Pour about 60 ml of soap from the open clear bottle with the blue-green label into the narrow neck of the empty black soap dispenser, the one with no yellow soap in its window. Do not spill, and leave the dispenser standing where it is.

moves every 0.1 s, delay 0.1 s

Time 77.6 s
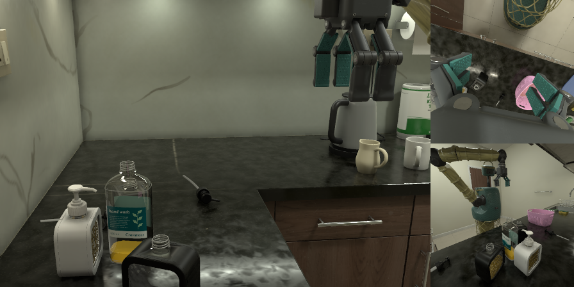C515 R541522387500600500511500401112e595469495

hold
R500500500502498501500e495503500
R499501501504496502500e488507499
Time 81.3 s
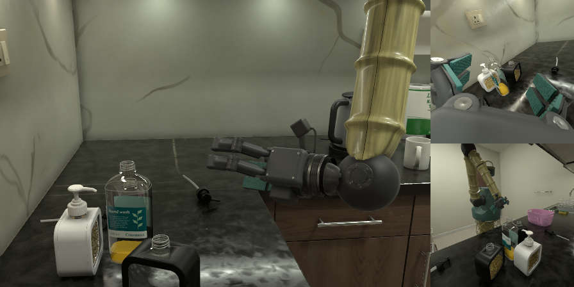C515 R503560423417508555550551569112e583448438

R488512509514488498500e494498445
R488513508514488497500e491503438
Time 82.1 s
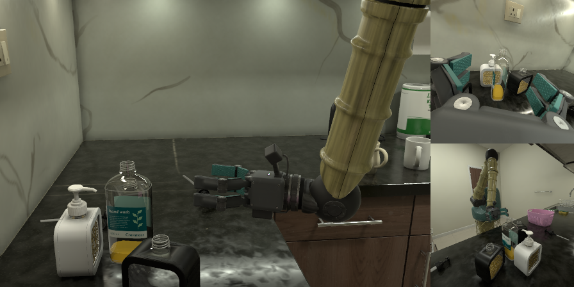C515 R491572431402499521521513597112e572456392

R490510506509492498500
R493508504507494499500
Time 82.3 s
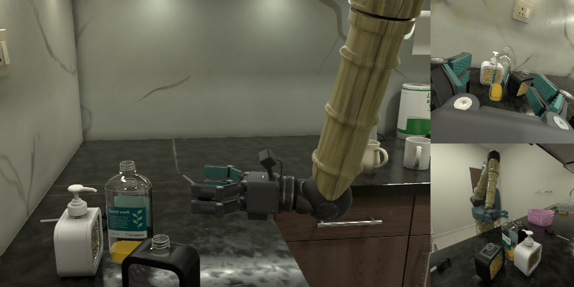C515 R489575433401500514514505599112e567460390

R496504502504496499500
hold
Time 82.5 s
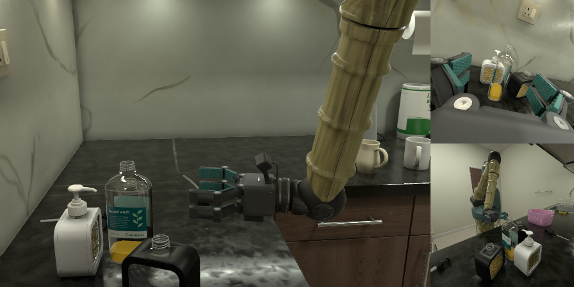C515 R487576433400500510510500600112e564463390

R500500500
hold
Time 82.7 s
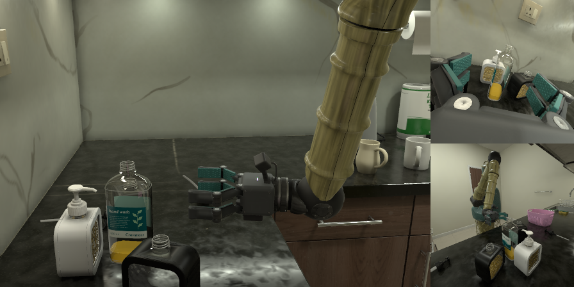C515 R487576434400500509509500600112e563463390

hold
hold
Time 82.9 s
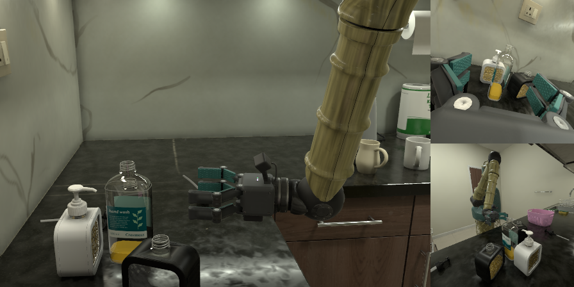C515 R487576433400500509509500600112e563463390

R491504502500500500474
R481509504e488510506
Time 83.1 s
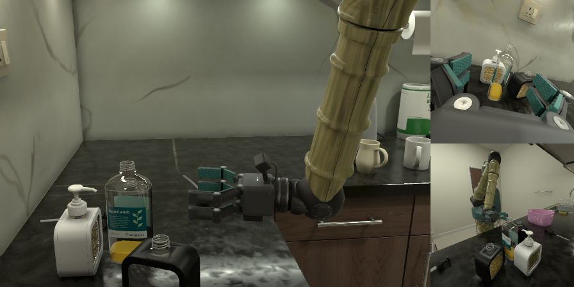C515 R487576434400500509509500600112e563463390

R470513506e483516504
R463513508e481525485
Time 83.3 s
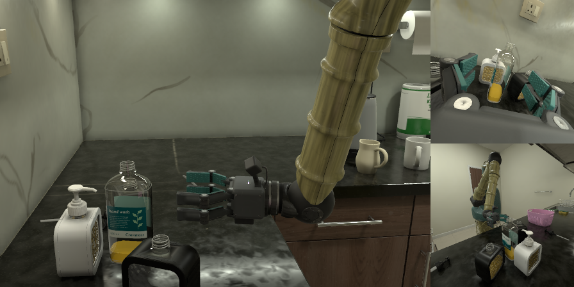C515 R481579435400500509509500600088e561466391

R459510507e482525483
R459507504e485519495
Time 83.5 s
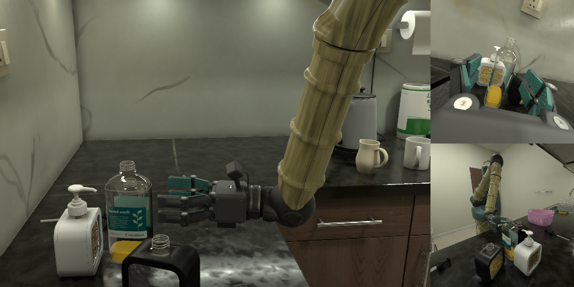C515 R473582436400500509509500600086e557471389

R465504505e489511503
R472502505e492508505
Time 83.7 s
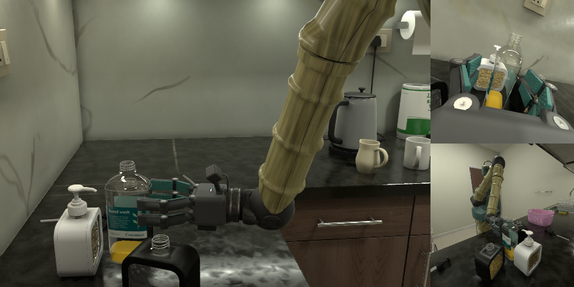C515 R464583437400500509509500600086e553475387

R480500502e495505503
R487499500e498503502
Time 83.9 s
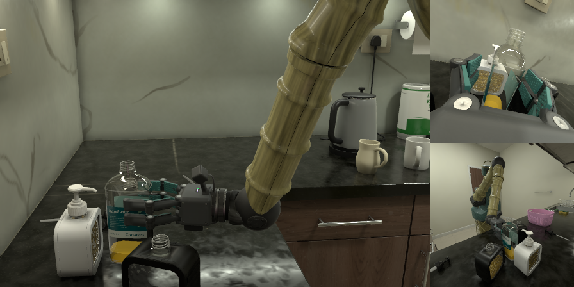C515 R458584438400500509509500600086e551477389

hold
R499499501
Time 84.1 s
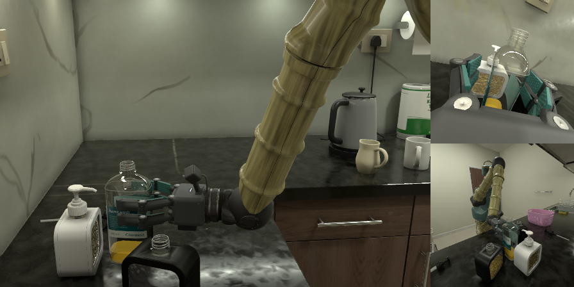C515 R456584438400500509509500600086e550478389

hold
hold
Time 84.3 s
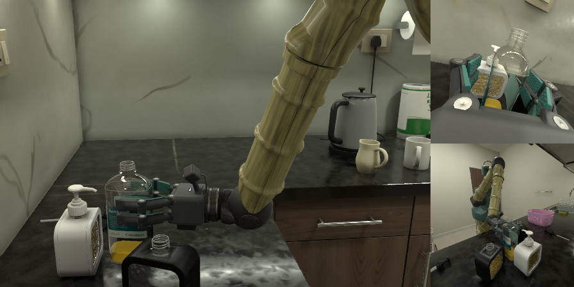C515 R456584438400500509509500600086e551478389

R501500499500500500461
hold
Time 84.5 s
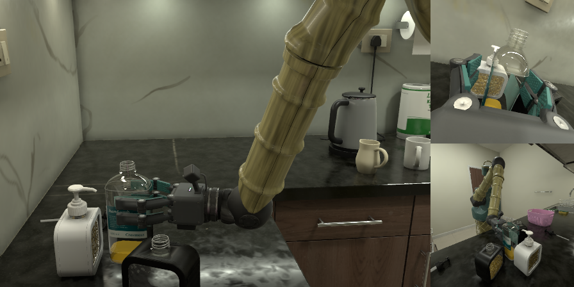C515 R456584438400500509509500600086e551477389

hold
hold
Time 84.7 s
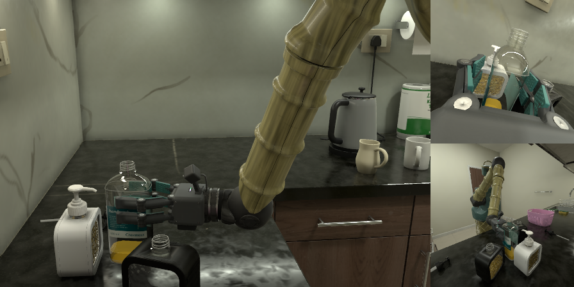C515 R456584438400500509509500600063e551478389

hold
R500499500
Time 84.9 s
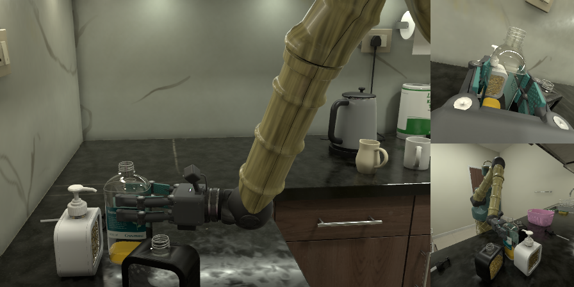C515 R456584438400500509509500600053e551478389

hold
R500495500499499498490
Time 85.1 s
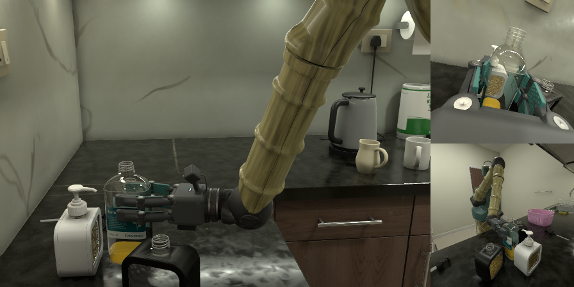C515 R456584438400500509509500600053e551478389

R501491500497499496500
R502488500494499493500
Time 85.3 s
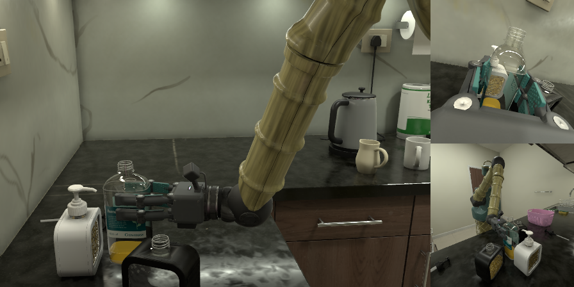C515 R456583438400502508508501600053e551477389

R504489499491498490500
R507489500490498487500e528465525
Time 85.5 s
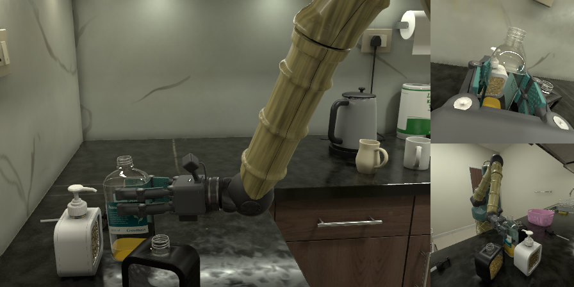C515 R456580438401508507508506600053e555472391

R511488501489498485500e533462531
R515487500488497485500
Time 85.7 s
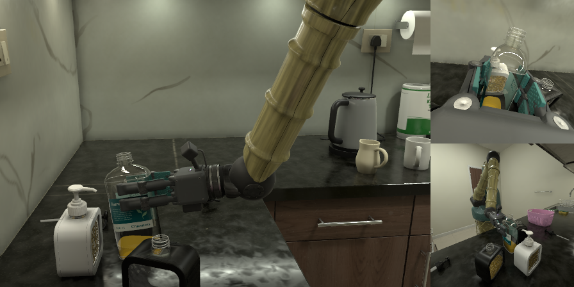C515 R458578438402519505508513599053e560465396

R518488499488497485500
R522489499489497485500
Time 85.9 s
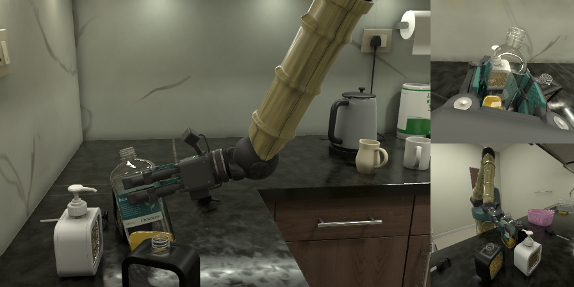C515 R462576438405530501508521597053e568457403

R526489498489497485500e544469552
R529489495489497485500e548472560
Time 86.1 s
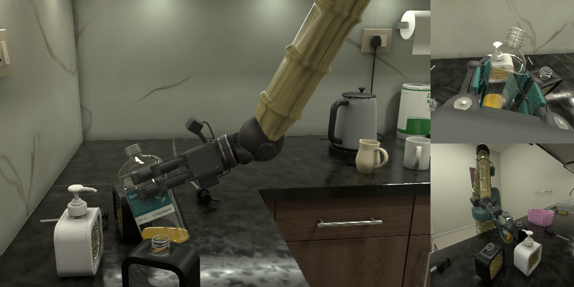C515 R466573438408540496509528596053e576450411

R531490493489497484500
R533491491489497484500
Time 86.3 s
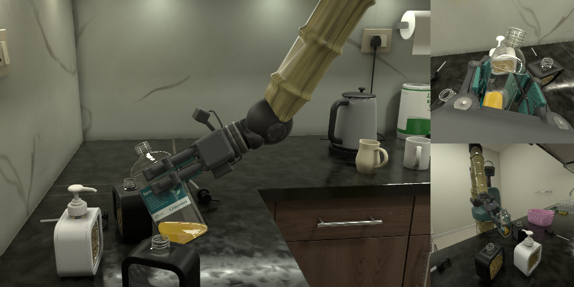C515 R473571437413549491510535593053e586444423

R534492487488497484500
R533492483488497484500
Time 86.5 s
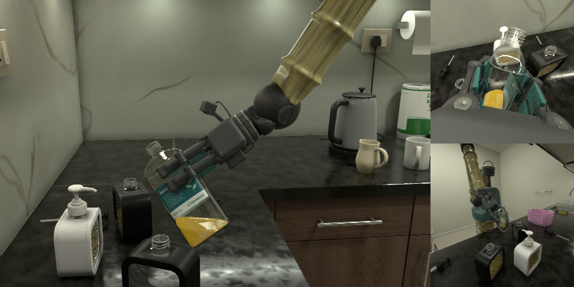C515 R480569435420558486513540591053e597440436

R529493481489497485500
R520495484492497489500e524512557
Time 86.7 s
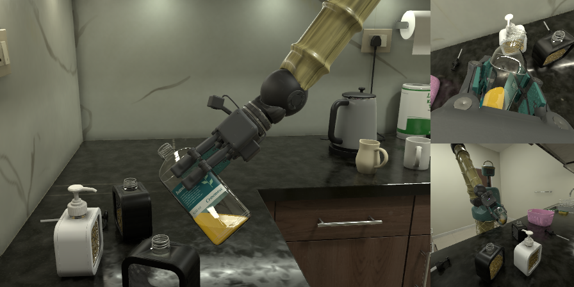C515 R487567431427566479517546587053e607440452

R510498488496498493500e511508529
R504499492498500496500e504504513
